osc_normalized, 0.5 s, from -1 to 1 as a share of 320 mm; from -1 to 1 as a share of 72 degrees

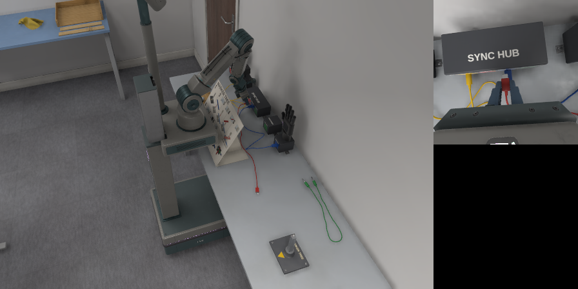R 470 193 66, 34 0 -94, -3 -100 -1, 17. Base. Camera -238 -1378 1465, 21 66 -72, 95 -32 -2

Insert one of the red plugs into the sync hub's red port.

[0.019, 0.117, -0.072, -0.001, 0.001, 0.010, 1.00, 0.000, 0.000, 0.000]
